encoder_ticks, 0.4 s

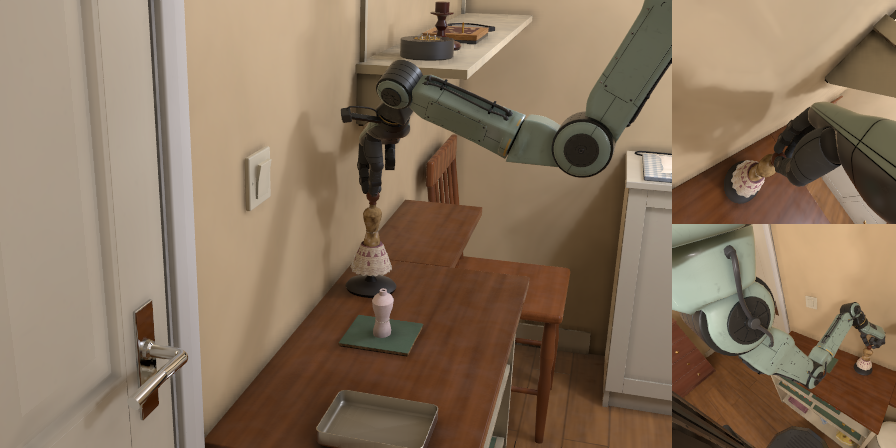R joints 3 19 91 -32 -89 55, 651 -131 224, 1 0 -100, 44 -90 0, 6, tips 21 48 146, 31 71 149, 7 76 151, -13 52 67. Torso joints 831. Camera 219 1504 713, 28 -90 -32, -95 -30 1
2086,2260,3088,1689,1030,2676,6,21,48,146,31,71,149,7,76,151,-13,52,67,831

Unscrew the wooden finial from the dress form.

2086,2259,3081,1689,1033,2678,14,21,43,146,31,76,149,7,81,151,-13,51,68,830
